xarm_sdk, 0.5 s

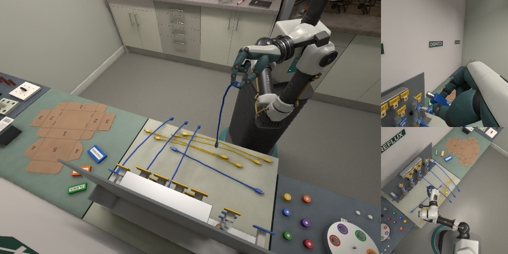R 367 -444 1346, 47 -62 -63, -37 -78 50, 3, tips 19 34 124, 16 58 125, 7 45 62, -10 43 56, -22 42 50. Base. Camera 730 -622 1679, -57 6 -82, 15 99 -4
arm.set_servo_cartesian([366.7, -444.0, 1346.3, 141.6, -36.8, 0.1])
arm.set_gripper_position(24)
arm.move_thumb(19.1, 33.5, 124.0)
arm.move_index(16.2, 57.6, 124.9)
arm.move_middle(6.7, 45.0, 62.4)
arm.move_ring(-10.0, 43.4, 55.6)
arm.move_little(-21.9, 42.0, 50.3)
base.move(0.0, 0.0, 0.0)

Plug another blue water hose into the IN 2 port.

arm.set_servo_cartesian([366.8, -444.0, 1346.3, 141.6, -36.7, 0.1])
arm.set_gripper_position(0)
arm.move_thumb(16.9, 65.6, 109.0)
arm.move_index(22.0, 26.3, 107.8)
arm.move_middle(6.7, 45.1, 62.4)
arm.move_ring(-10.1, 43.6, 55.4)
arm.move_little(-21.5, 42.0, 50.2)
base.move(0.0, -0.1, 0.0)
